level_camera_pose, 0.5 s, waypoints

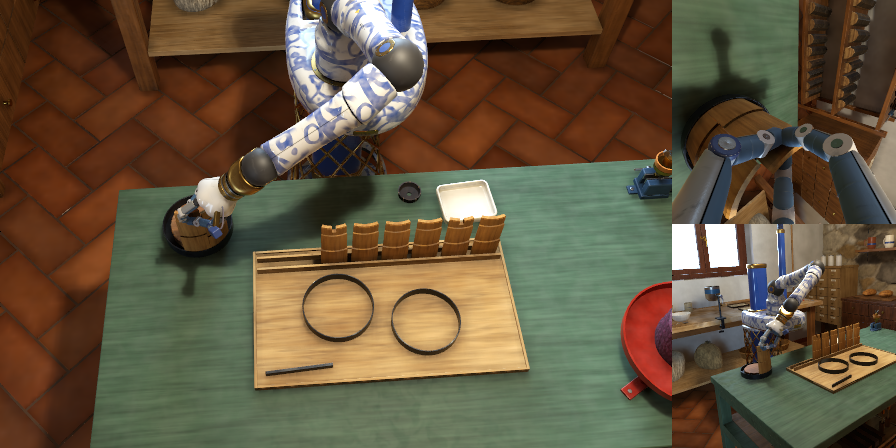R -317 1283 847, -69 72 1, -63 -61 49, 3, tips 0 -8 145, 6 1 143, -12 6 146. Base. Camera 1442, 0 84 54, 100 0 0
R421821462431572501437439549003t500500500i500500500m500500500 B500500500

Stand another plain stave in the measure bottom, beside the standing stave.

R421824462431572501437439549002t501513492i485495490m519484486
